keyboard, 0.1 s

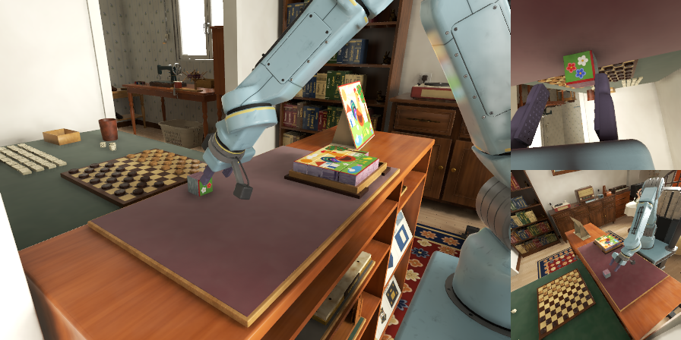R -98 241 608, -46 79 40, -67 -1 -75, 52. Base. Camera 309, 0 34 94, 100 0 0

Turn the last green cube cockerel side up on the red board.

-
